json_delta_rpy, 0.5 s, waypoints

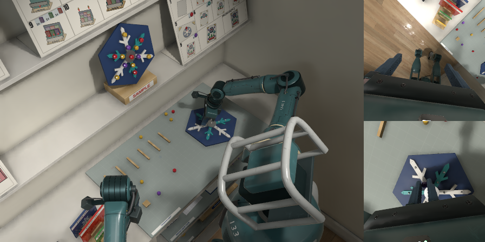R 339 -572 56, 26 6 -96, 21 -98 0, 15. L 401 115 388, 0 0 -100, 0 -100 0, 110. Base. Camera 139 481 1354, 18 -61 -77, -96 -27 -1

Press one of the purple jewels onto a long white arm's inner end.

{"right": {"position": {"x": -1.2, "y": -0.8, "z": -6.8}, "grip": 0.00}}
